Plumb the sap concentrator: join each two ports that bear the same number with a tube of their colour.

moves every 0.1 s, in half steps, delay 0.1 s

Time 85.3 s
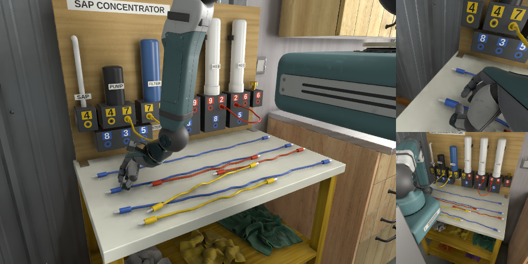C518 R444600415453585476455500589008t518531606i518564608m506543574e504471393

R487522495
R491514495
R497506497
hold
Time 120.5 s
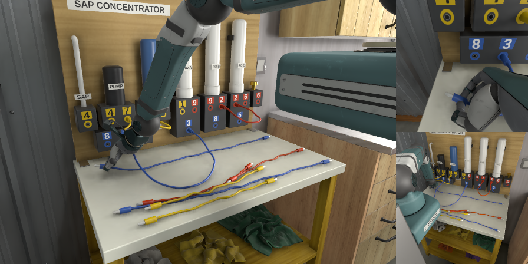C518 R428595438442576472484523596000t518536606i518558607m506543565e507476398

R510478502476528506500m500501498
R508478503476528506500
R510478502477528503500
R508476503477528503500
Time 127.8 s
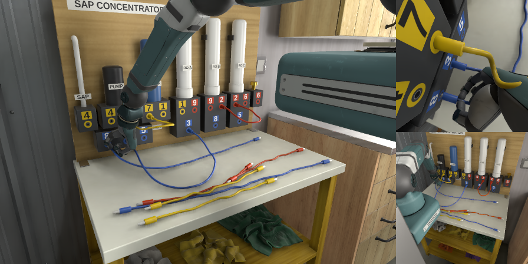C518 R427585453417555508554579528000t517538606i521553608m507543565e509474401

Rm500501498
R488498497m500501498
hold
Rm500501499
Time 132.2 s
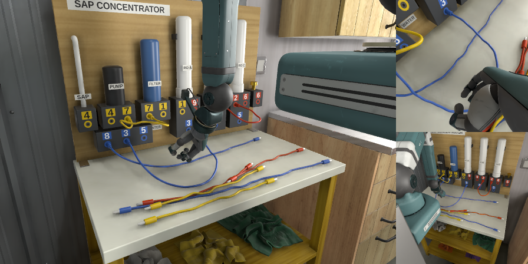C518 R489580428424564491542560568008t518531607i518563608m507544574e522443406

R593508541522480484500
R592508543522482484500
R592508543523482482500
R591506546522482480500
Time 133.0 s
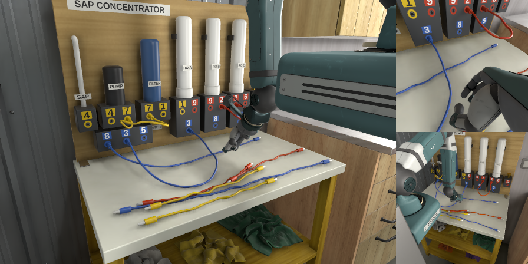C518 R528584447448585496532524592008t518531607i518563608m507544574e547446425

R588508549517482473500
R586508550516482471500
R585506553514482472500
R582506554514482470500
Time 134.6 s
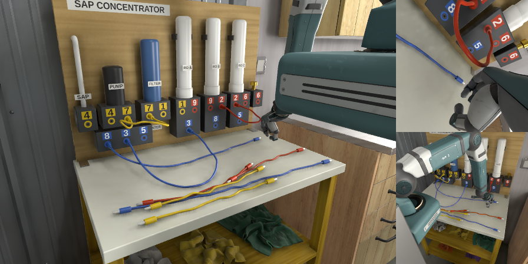C518 R573590501524596517464492593008t518531607i518563608m507544574e576457436

R485500561508472477500
R482502560508472477500
R482500560505472476500
R482500555504476479500
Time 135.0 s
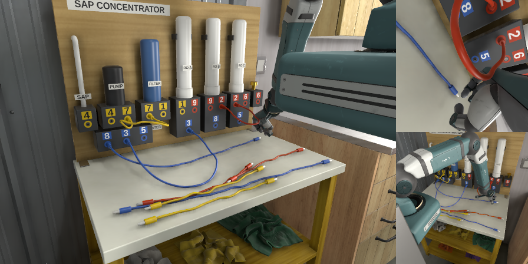C518 R570590515535590527445497583008t518531607i518563608m507544574e573464437

R485500546506480482500
R489500535505484487500
R492502523502488490500
R495500513502494495500
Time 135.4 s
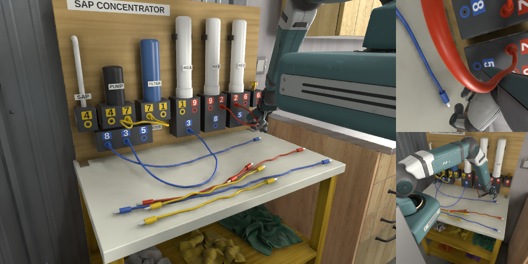C518 R568590522540585533436500577008t518531607i518563608m507544574e572468437

hold
hold
R500500500
hold
R500506500
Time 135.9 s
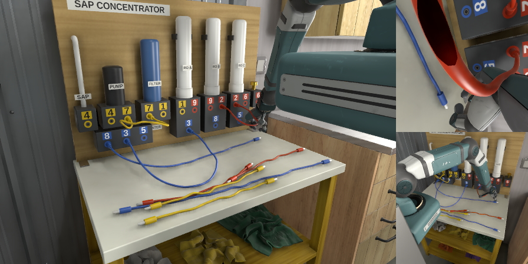C518 R568590522540585534436500577008t518531607i518563608m507544574e572469437

R499516503
R497528503500498500500
R497538503
R497540503
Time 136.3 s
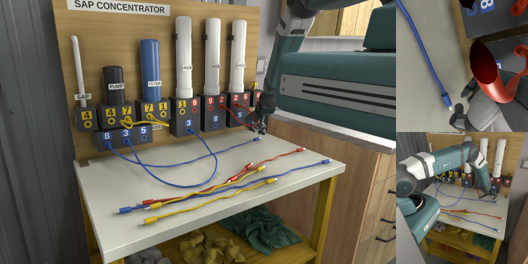C518 R567597523540585534435500576008t518531607i518563608m507544574e571475437

R498534501
R498526501
R500520500
R500512500
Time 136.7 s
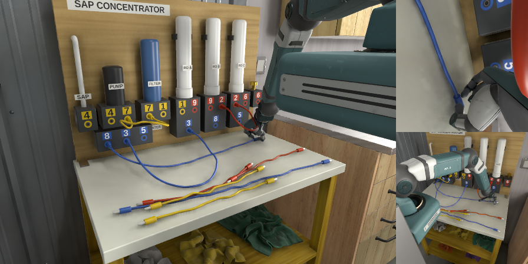C518 R567602523540585534435500576008t518531607i518563608m507544574e571481437

R500504500
hold
hold
Rt500504500i501495500
R500500500
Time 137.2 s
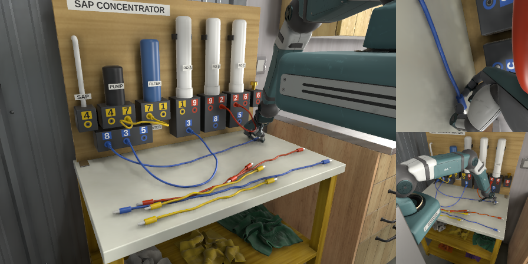C518 R567602523540585534435500576007t517531606i518562608m507544574e571481437

hold
Rt500499500i499500500
Rt501504497i501495497m500500499
R502500499t501511494i502489494m500500497
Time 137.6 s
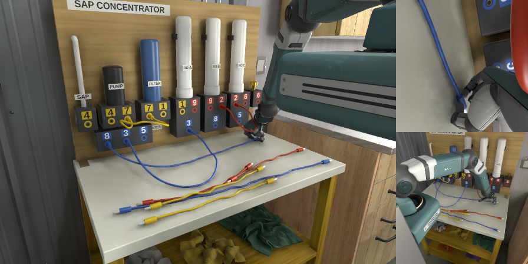C518 R567602523540585534435500576004t517533606i518559607m507544574e571481437

R502490499498496496500t502516491i503485491
R500478500497494493500t501511494i502489494m500500497
R492474497495488489500t501508496i501492496m500500497
R485476491493482483500t501507497i501493497m500500497
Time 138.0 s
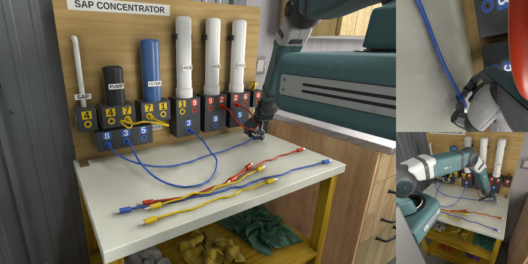C518 R566598523543584535432505573002t518534606i518559607m507544570e571477437

R477480488492476482500i501493497m500500497
R473486483491474480500m500500497
R471490482491472480500
R469490483491472480500m500500497
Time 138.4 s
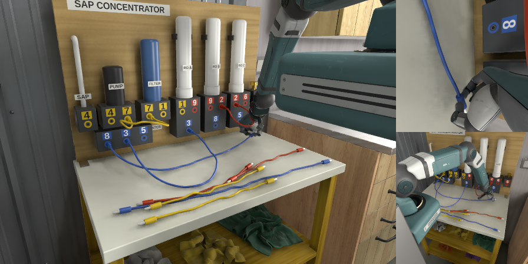C518 R561595520548579538421520558002t518534606i518558608m507544567e567472437

R468492481491472480500
R469494478491470480500m500500497
R470494480494470481500
R469494483494470481500
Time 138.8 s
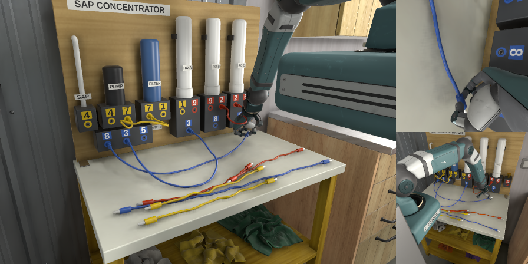C518 R554593516550574545414535538002t518534606i518558608m507544564e562469436

R470496480492470482500
R470496480492470482500
R473496481495470483500
R473496481495470483500
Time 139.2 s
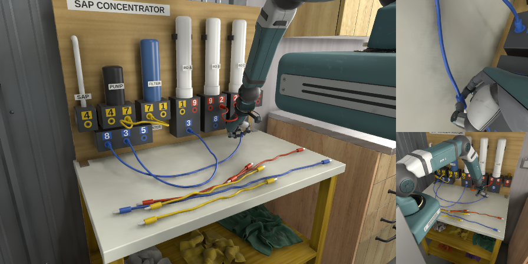C518 R547592512549570553414548516002t518534606i518558608m507544563e558467435

R471494482493470483500t500508496i501492496m500501499
R473494483493470483500t500507496i501493496
R474494485495468483500
R474494485496468484500t500508496i501492496
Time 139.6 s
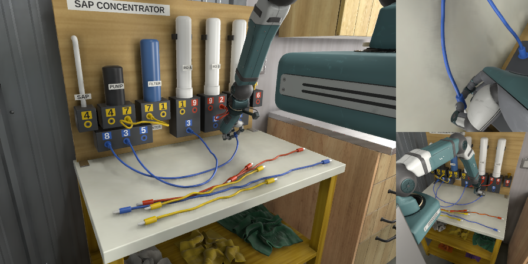C518 R540591508544567560419558494003t518534606i518558608m507545562e554465433

R470494486494468485500t501509495i502490495
R471492488494468485500t501511494i502489494
R471490493494468485500t501513493i503487492
R471488497494470485500t501515492i503486491
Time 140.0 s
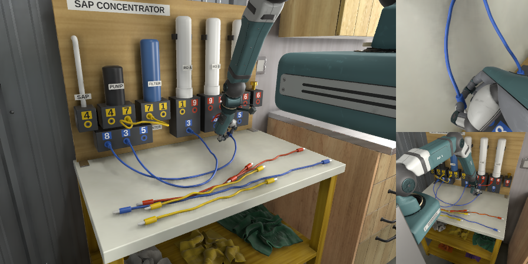C518 R532589505535565567430566473003t518534606i518558608m507545562e550464432

R475484508495476489500t501514493i503487492
R477482518497484493500t501509495i502491495
R483484522498492496500t500507496i501493496
R491488519t501508496i502492496
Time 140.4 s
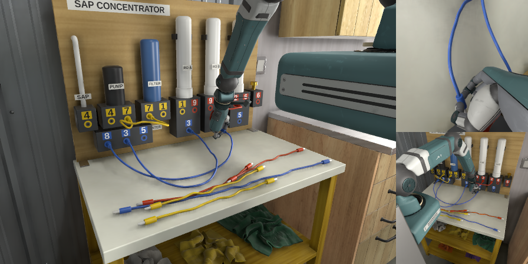C518 R527586508530565570438569462003t518534606i518558608m507545562e548464431

R497492512499500498500t501510495i502490495
Rt501511494i502489494
Rt501513493i502487493
Rt501515492i503486492
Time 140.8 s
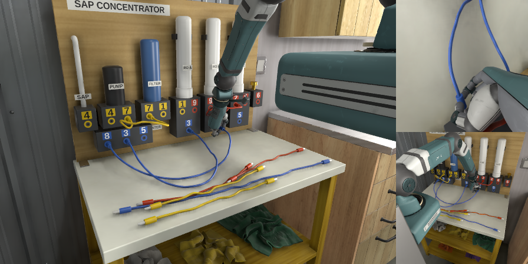C518 R526585510530565570439569462003t518534606i518558608m507545562e548465431

R501500502t502517490i504484490
R498500505502496499500
R495500509504492498500t502518490
R494498511504492498500
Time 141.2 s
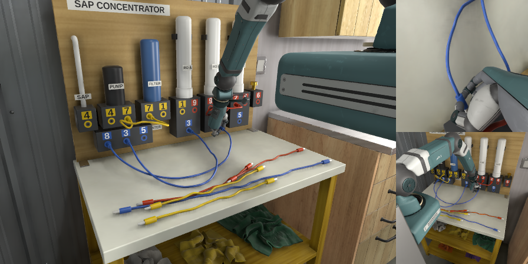C518 R526585511528563572440570461002t519535606i518558608m507545562e548465431

R494498511504492498500
R496500510
R496500510
R498498510
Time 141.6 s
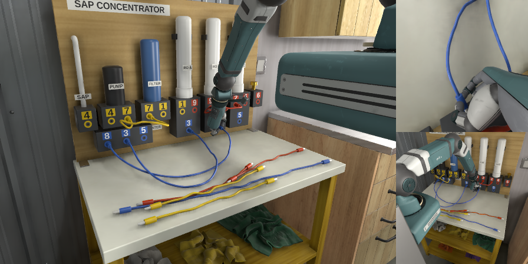C518 R524584513526562574442571461002t519535606i518558608m507545562e547466431

R500496506500500500500
R499500503
R494504502500498500500
R493502505
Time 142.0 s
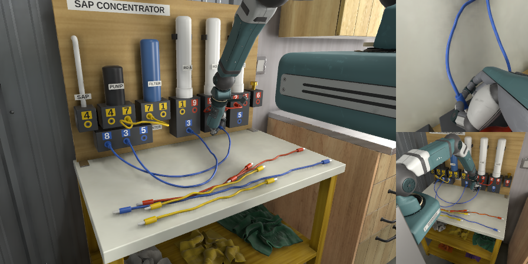C518 R524585514525562575442571461001t519535606i518558608m507545562e547467431

R495498509
R496494510
R495492513
R495492515
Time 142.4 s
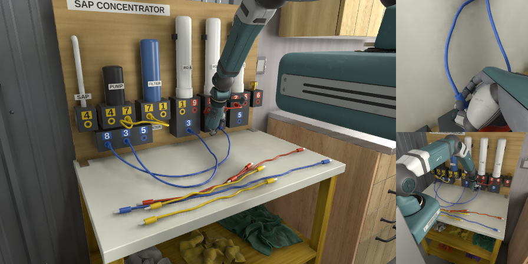C518 R523584514525562575442571460001t521536606i518558607m507545562e547467431

R498496516
R501502513
R499504509
hold
